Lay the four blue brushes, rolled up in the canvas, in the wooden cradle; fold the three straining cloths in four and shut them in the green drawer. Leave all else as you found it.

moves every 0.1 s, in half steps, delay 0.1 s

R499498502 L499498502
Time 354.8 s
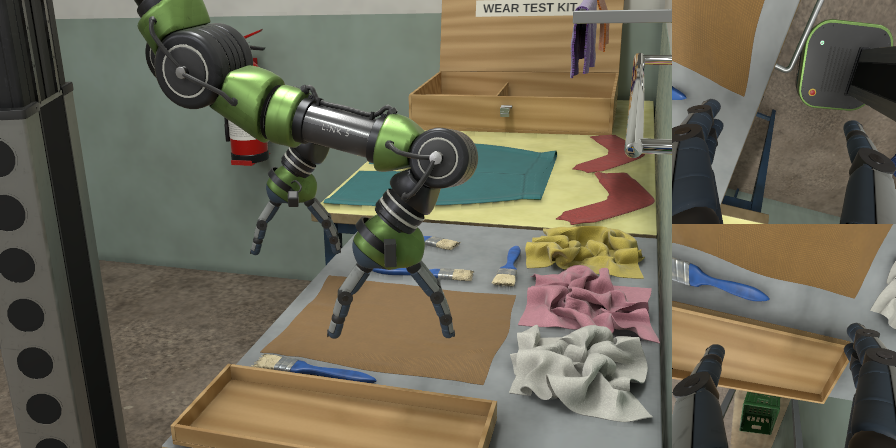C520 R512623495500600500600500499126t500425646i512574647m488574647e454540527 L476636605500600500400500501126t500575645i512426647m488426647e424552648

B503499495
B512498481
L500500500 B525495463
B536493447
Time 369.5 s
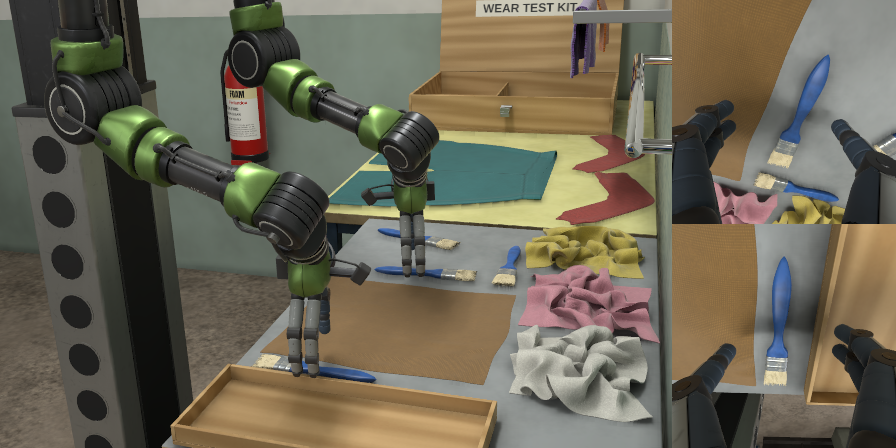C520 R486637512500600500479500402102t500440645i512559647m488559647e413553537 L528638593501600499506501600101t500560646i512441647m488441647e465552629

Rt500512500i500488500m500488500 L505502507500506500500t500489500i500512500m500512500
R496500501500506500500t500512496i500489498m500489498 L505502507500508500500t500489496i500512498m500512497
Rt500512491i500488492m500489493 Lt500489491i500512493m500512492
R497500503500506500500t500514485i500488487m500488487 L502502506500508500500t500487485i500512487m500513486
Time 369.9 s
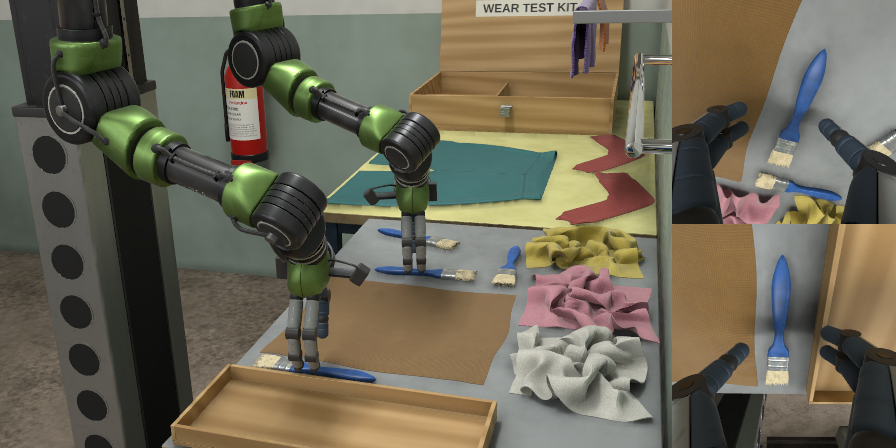C520 R486638512500600500477500403071t500456643i512544646m488544646e412553537 L529638594501600499510501600071t500544644i512456645m488457645e466552629

R497500503500506500500t500512488i500488487m500488487 L502502506t500488487i500512486m500512487
R497500503500506500500t500511493i500489492m500489491 L504502505500508500500t500489493i500511491m500510492
R497500503500506500500t500510498i500490496m500490496 L504502505500506500500t500489497i500510496m500510497
Rt500506499i500491498m500491498 L504502505500508500500t500498499i500502499m500501499
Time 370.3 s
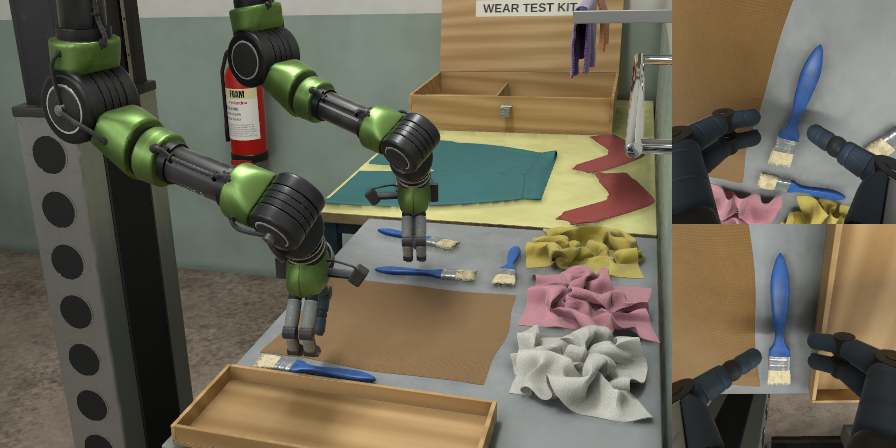C520 R486638512500600500474500404041t500471630i512529632m488529632e412552538 L530639594501600499513501599041t500529630i512471631m488472631e465553629

R497502503500506500500t500505499i500494499 L505502507500508500500t500496498i500503499m500503499
Ri500498499m500498499 Lt500497500i500505500m500504500
R496502501500506500500t500501500i500499500m500499500 L503502508500506500500t500497499i500502499m500503499
R496500501m500499500 L502502506500506500500t500495498i500504499m500504499
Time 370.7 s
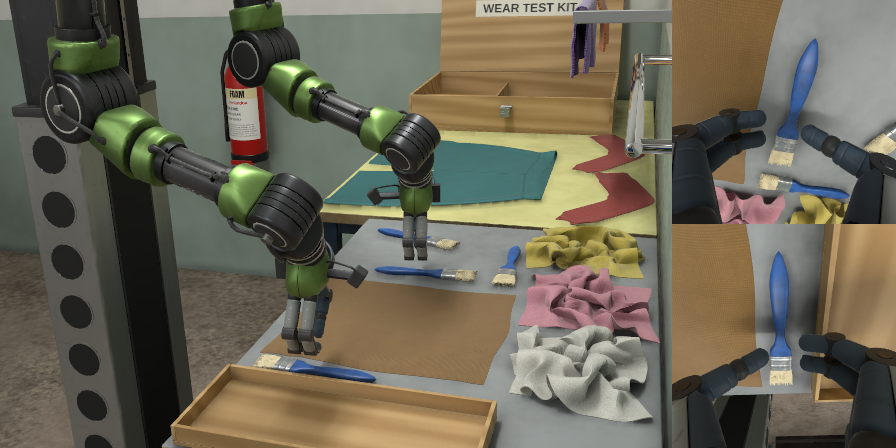C520 R486638512500600500471500404028t500477629i512522630m488522630e411552538 L531639595501600499517501599031t500524629i512476630m488476630e465553630

R496500501500506500500 L505502507502508499500t500500501i500501500m500501500
R497500503 L504502505502508499500t500498500i500502500m500502500
R497500503500506500500 L504500505t500501502i500500501m500499501
R497500503500506500500 L504500505500506500500i500500501m500500501
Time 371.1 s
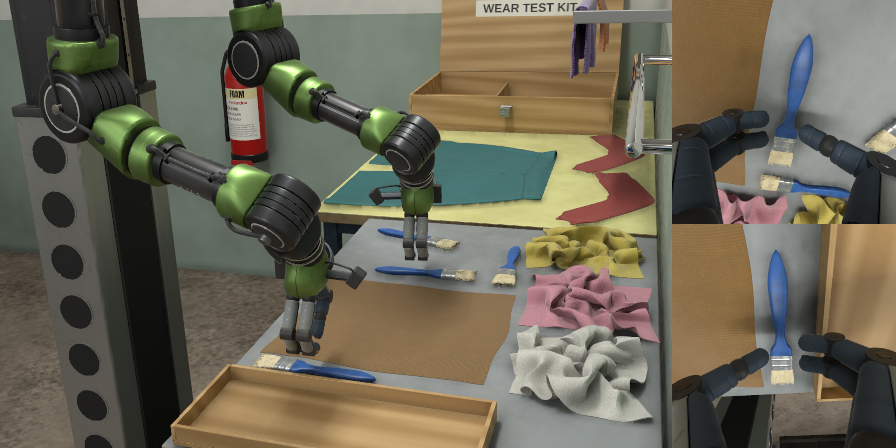C520 R485638512500600500468500405028t500477629i512522630m488522630e411552538 L532640596501600500521500598026t500522629i512478630m488478630e465553630

L505500507500506500500
R496500501499506498500 L505502507500508500500i500501500
L504502505500508500500
R496502501500506500500 L504502505
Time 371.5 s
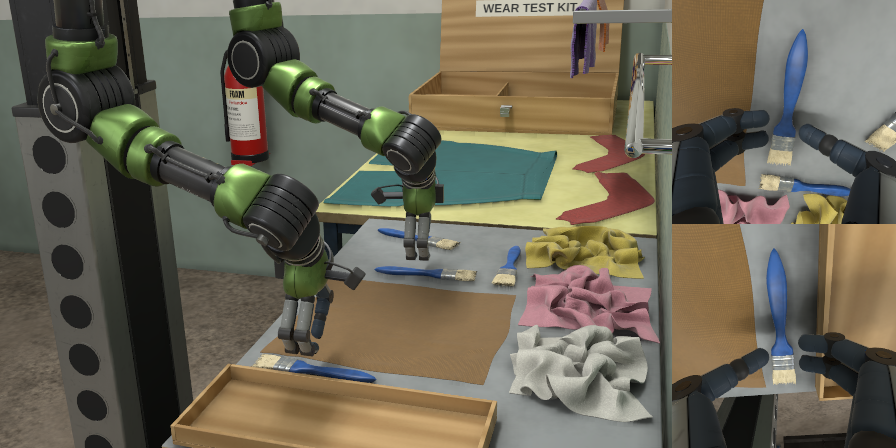C520 R485638513500600500465500406028t500477629i512522630m488522630e410552539 L532640597501600500525500597028t500523630i512478631m488478631e465553630

L501502504500504500500
R499500503500504500500 L501500504500504500500
L501500502
hold
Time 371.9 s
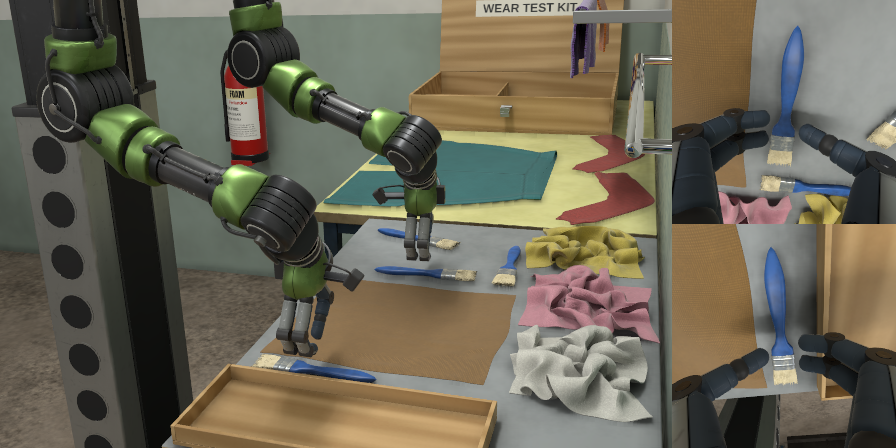C520 R485639513500600500463500407028t500477629i512522630m488522630e410552539 L533640597500600500527500596027t500523630i512479631m488478631e465553630

hold
R499504503t500502500i500498500m500499500 L499502503
R499508503i500499500 L499506503
R499514504t500504498i500497499m500497499 L501512502
R500518506500498500500t500501499i500499500m500499500 L501514502
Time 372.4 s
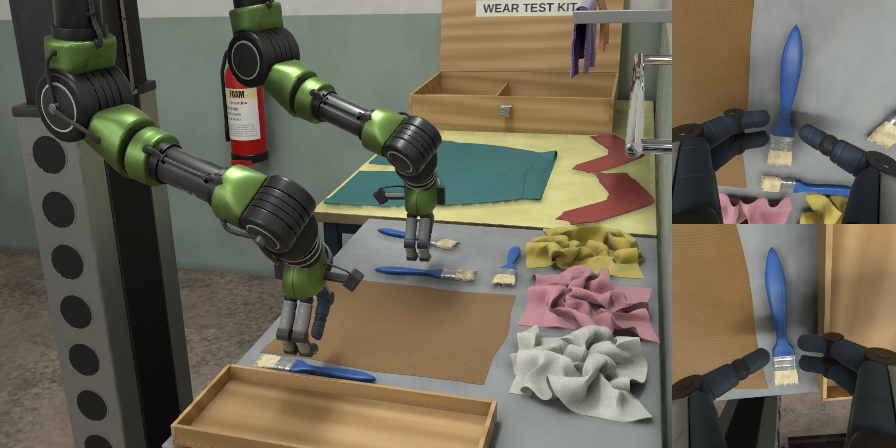C520 R485639513500600500463500407025t500478629i512521630m488521630e410552539 L533641597500600500528500596027t500523630i512479631m488478631e465553630

R500520506t500504498i500497499m500497499 L501518502501502502500
R500522506t500500501i500499500m500500501 L501518502
R499522504t500503500i500498500m500498500 L500518500
R499522503t500499502i500500501m500500501 L500518500
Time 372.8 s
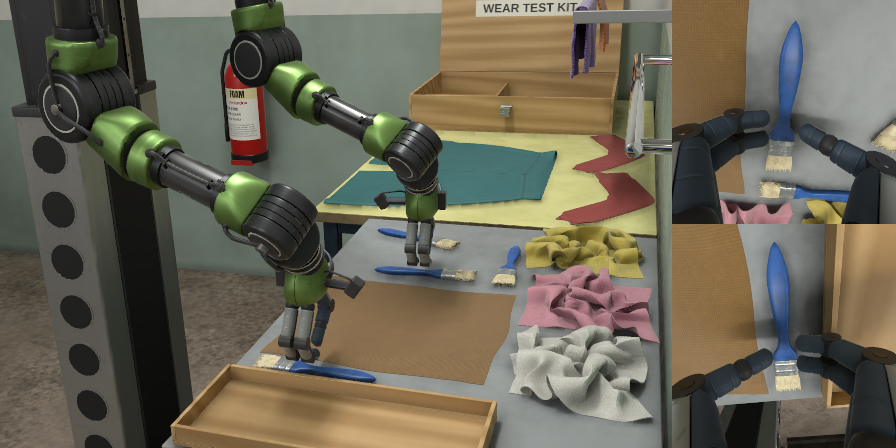C520 R485642514500600500464500407020t500481628i512519630m488519630e411552538 L533644597500600500528500596027t500523630i512479631m488478631e467552629

R497522503 L498518501
R498522501t500498501 L499518503
R498522501 L499516503
R498520501 L499516503
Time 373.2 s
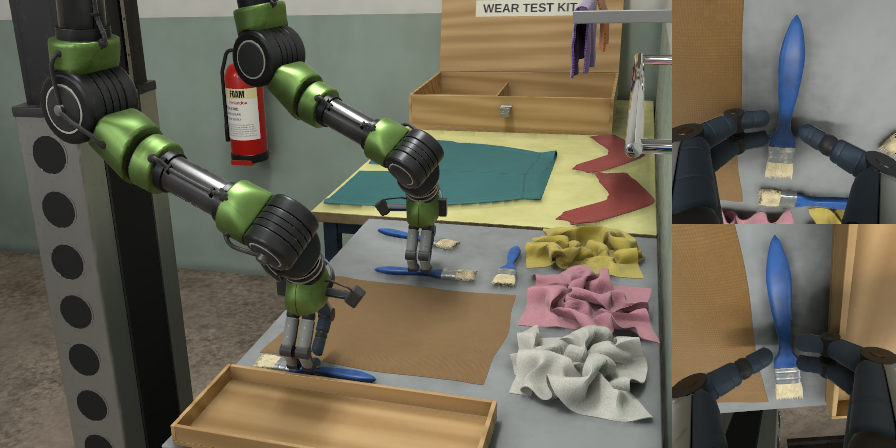C520 R485646514500600500464500407021t500481630i512519631m488519631e412552537 L534647597500600500529500596027t500523630i512479631m488478631e468552628

R498516501 L498512501
R498510501i500501500 L498510501
R497508499
R497506499502500499500
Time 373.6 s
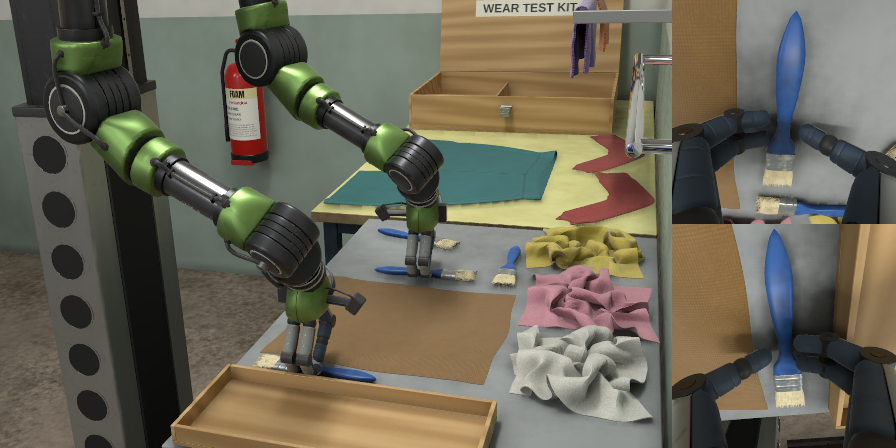C520 R485648514500600499464499407021t500480630i512518630m488518630e413553537 L533649598499600500529500596027t500523630i512479631m488478631e469552627

Ri500502501m500502501
Ri500503501
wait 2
R497504499i500504501
R497502499m500502502
R497500499m500503502 L497500499
L497502499
Ri500504502
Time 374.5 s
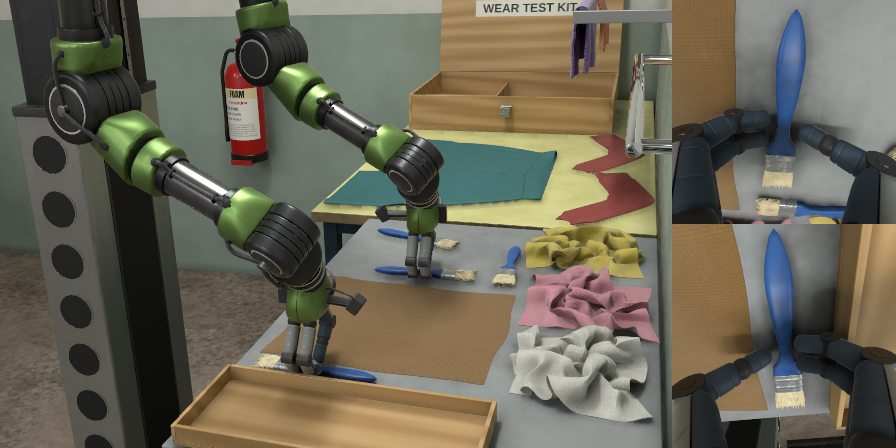C520 R485649514500600499464499407021t500480630i512518630m488518630e413553537 L534649598500600500529500596027t500523630i512479631m488478631e469552627

hold
Ri500505502m500503503 L498502501
hold
hold
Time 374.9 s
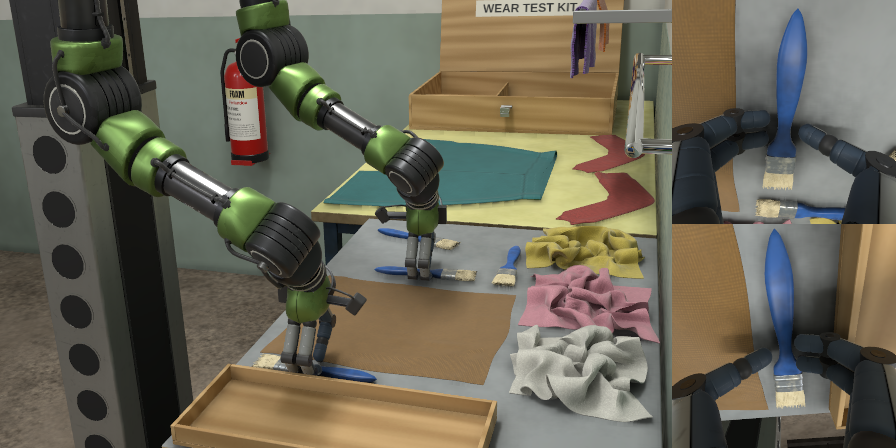C520 R485648514500600500464500407022t500480630i512518631m488519630e413553537 L533650598499600500529500596027t500523630i512479631m488478631e469552627

hold
R499502498i500504501m500502501
R500502500
R503502501m500501500 L497500499
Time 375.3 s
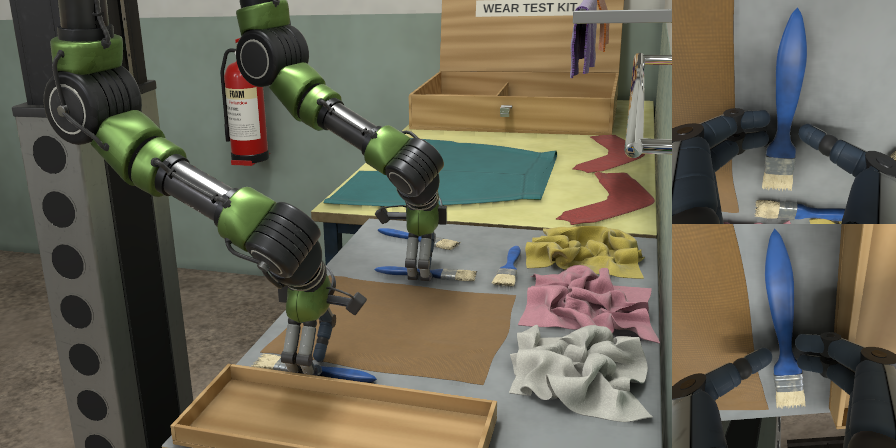C520 R485649515500600500464499407023t500480630i512519631m488520632e413553537 L533650598500600500529500596027t500523630i512479631m488478631e469552627

R503504503
R503504503i500503500m500500499 L497502499499500498500
R503506503i500502500m500499499
R501506504
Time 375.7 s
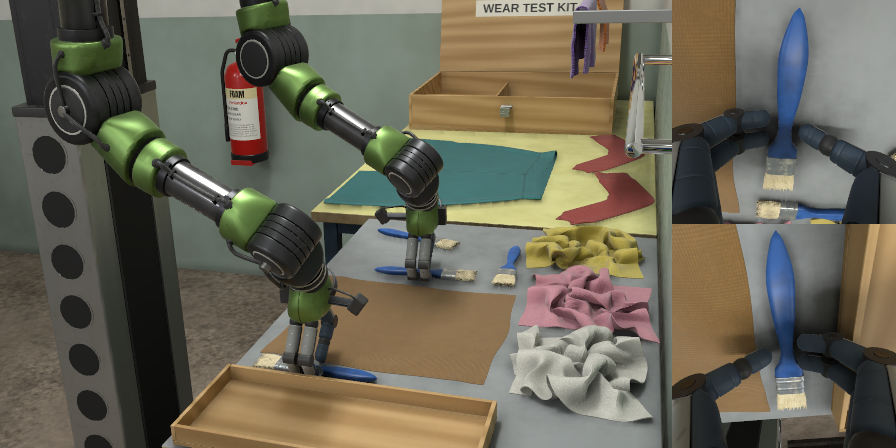C520 R486649515500600500464500407024t500480630i512521631m488521632e413553536 L533650597500600500528500596027t500523630i512479631m488478631e469552627

R501508504i500501500m500499499
R499508503i500501500 L498502501
R498508501i500499500
hold
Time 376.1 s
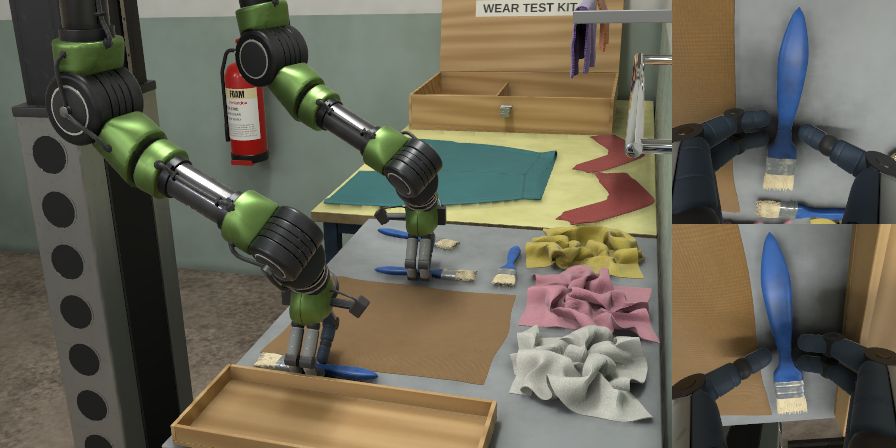C520 R486650515500600500464500407023t500480630i512521631m488520631e414553536 L533650597500600500529500596027t500523630i512479631m488478631e469552627

Ri500499500
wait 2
Rt500505500i500495500m500495500 Lt500495500i500505500m500505500
R498502501
R498500501i500495500m500495500 Lt500495500i500505500m500505500
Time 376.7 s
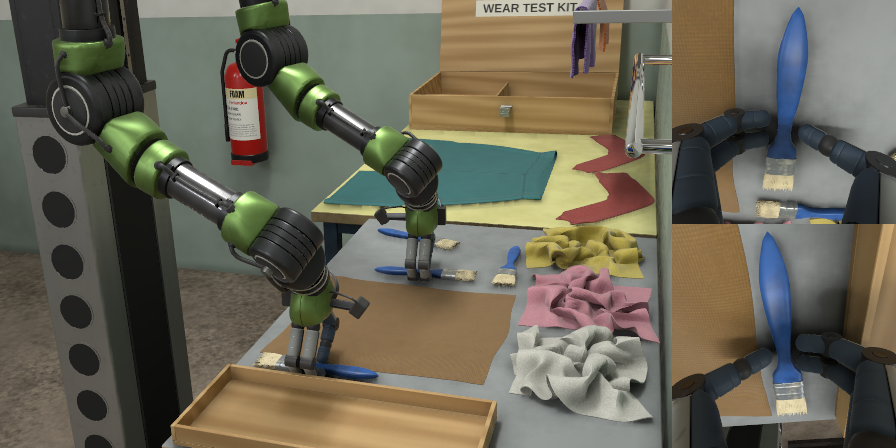C520 R486650515500600500464500407021t500481629i512519631m488519631e414553536 L533650598500600500529500596025t500522629i512480631m488479631e469552627

Rt500499501i500495500m500500499 Lt500495501i500505500m500505500
Ri500495500m500501500 Li500505500m500505500
Rt500501499i500500499m500498499 Lt500501501i500505500m500501500
Rt500504498i500500499m500496499 Lt500499499i500501499m500501499
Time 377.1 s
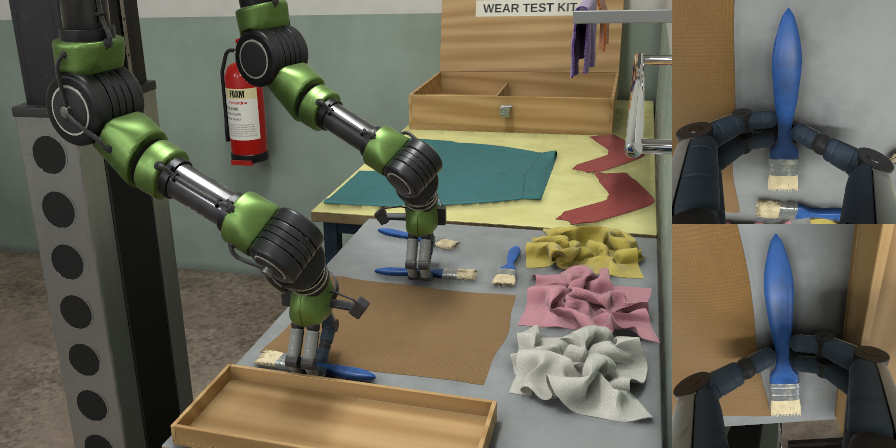C520 R486650515500600500464500407014t500484629i512513631m488516631e414553536 L533650597500600500529500596013t500516630i512486631m488485631e469552627

Lt500497498i500501498m500503498
R500500500i500499499 L498500501t500496498
Rt500501500m500498500
L498500501
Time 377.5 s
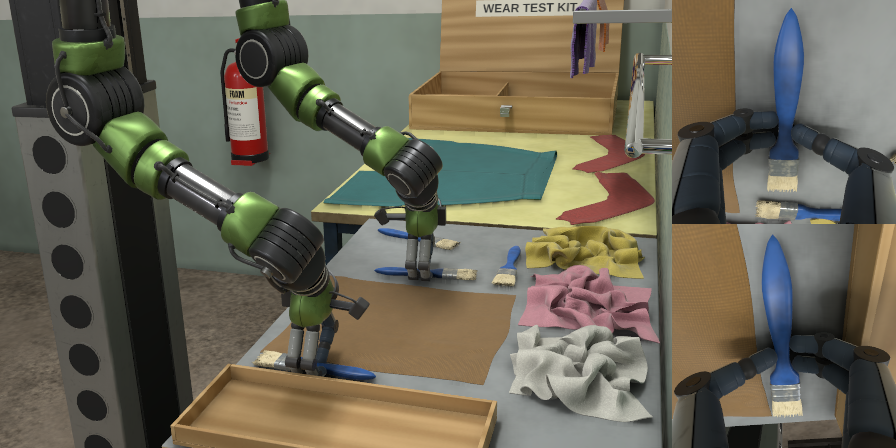C520 R486651515500600500464500407012t500485628i512514630m488515630e414553536 L533651597500600500529500596012t500515629i512486630m488485631e469552627

R498500501
Rt500502500m500498499 Lt500498500i500501500m500502499
L498502501
hold
R498502501t500502499 Lt500498499i500502499
Rt500503499i500498500m500497499 L498500501m500503499
Lt500497499
hold
R498500501 L498502501
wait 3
R498496501 L498498501
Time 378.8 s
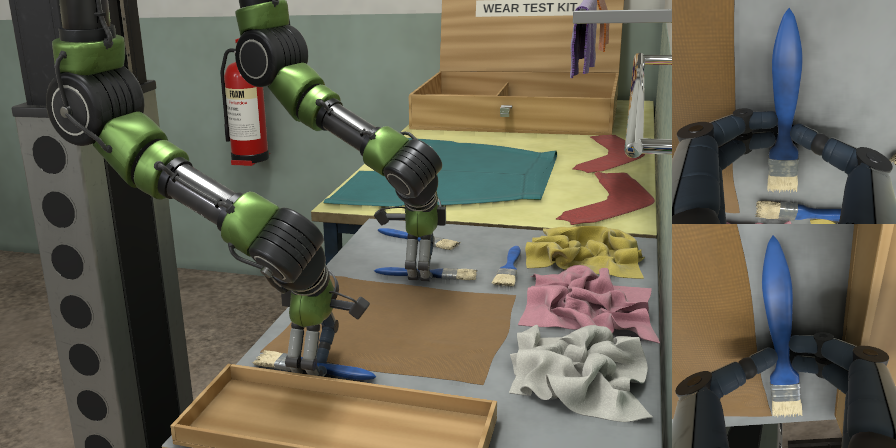C520 R486650515500600500464500407012t500485629i512513630m488515631e414553536 L533651597500600500529500596012t500515629i512486630m488485631e469552627

R498492501 L498494501
R498486501 L498488501
R498482501 L498482501t500498499
R498478501 L498478501
R498476501 L499476503
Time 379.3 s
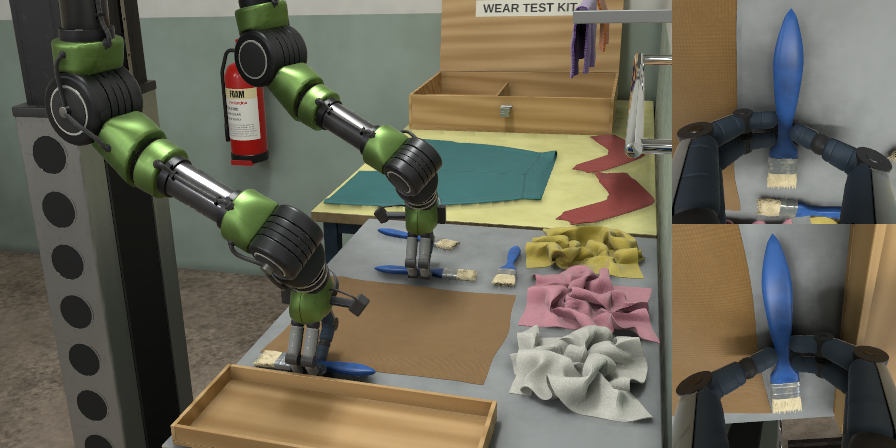C520 R486649515500600500464500407011t500485629i512513631m488515631e413553536 L533649597500600500529500596010t500514629i512487630m488486631e468552628

R500474500 L498474501t500499500i500501500
R500474500 L499474503t500498501i500502501m500503500
Lt500497501i500504501m500504500
Lt500496501i500504501m500504501
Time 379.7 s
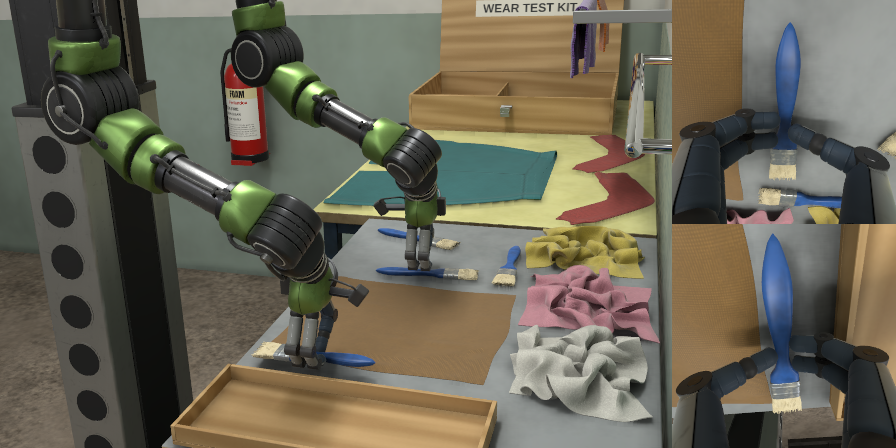C520 R486645515500600500464500407011t500485629i512513631m488515631e412552537 L533645597500600500529500596007t500512628i512488630m488488630e467552629

L498496501t500496500i500505500m500504500
Lt500495500i500505500m500505500
R498498501 Lt500499500i500501500m500501500
Lt500498499i500502499m500502499
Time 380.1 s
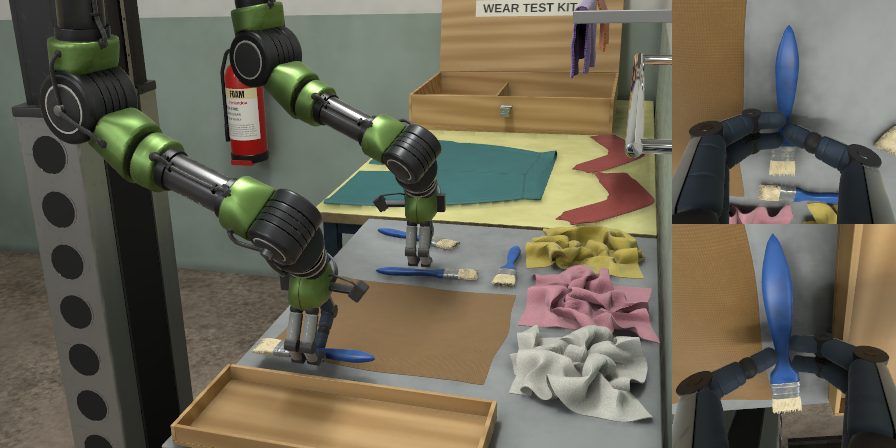C520 R486644515500600500464500407011t500485629i512513631m488515631e411552537 L533644598500600500529500596000t500507629i512493631m488493630e466552629

Lt500497498i500503498m500502499
R499498503500498500500 L499498503t500498499i500502499
R502498506500492500500 L500496506t500507501i500493501m500493501
R504498511500484500500 L502494512500502500500t500514501i500484501m500486501
R507496519500476500500 L502490518500504500500t500523501i500480501m500482501
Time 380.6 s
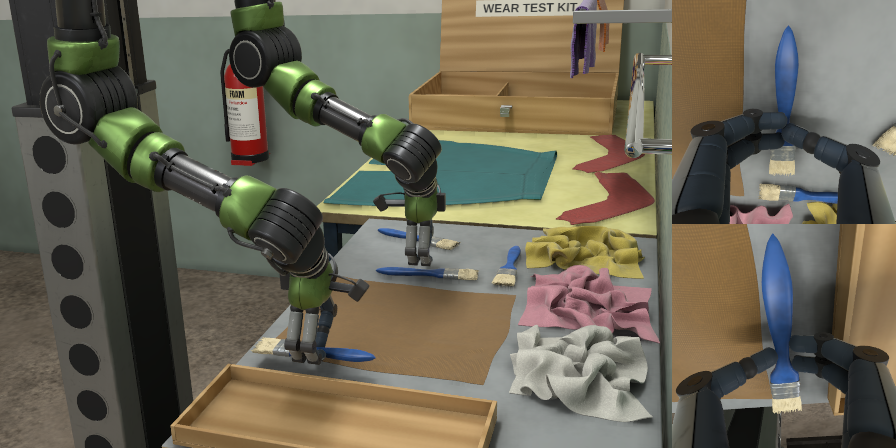C520 R487644516500600500466500406011t500485629i512513631m488515631e411552537 L533644598500600500529500596000t500509629i512492630m488492630e466552629

R509496524500470500500 L504490524500506500500t500519500m500481500
R513494529500464500500 L504488528500506500500i500488500
R513494529500462500500 L504490528500506500500t500505500
R513496529500462500500 L504490528500506500500
